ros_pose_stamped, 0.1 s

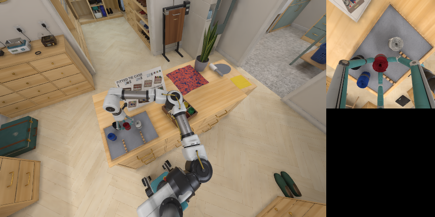R 568 1 120, 0 0 -100, -100 -5 0, 45, tips 0 -29 199, 26 15 199, -25 14 199. Camera 122 -43 926, 43 -29 -85, -56 -83 0
pose: {position: {x: 0.5676, y: 0.0009, z: 0.1197}, orientation: {x: -0.723, y: 0.690, z: 0.000, w: 0.002}}
gripper: {position: 0.0453}
thumb: {thumb_x: 0.0000, thumb_y: -0.0288, thumb_z: 0.1985}
index: {index_x: 0.0260, index_y: 0.0148, index_z: 0.1990}
middle: {middle_x: -0.0249, middle_y: 0.0137, middle_z: 0.1987}

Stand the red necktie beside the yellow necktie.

pose: {position: {x: 0.5660, y: -0.0345, z: 0.1506}, orientation: {x: -0.724, y: 0.690, z: 0.000, w: 0.001}}
gripper: {position: 0.0304}
thumb: {thumb_x: 0.0000, thumb_y: -0.0228, thumb_z: 0.1975}
index: {index_x: 0.0140, index_y: 0.0088, index_z: 0.1960}
middle: {middle_x: -0.0139, middle_y: 0.0107, middle_z: 0.1967}
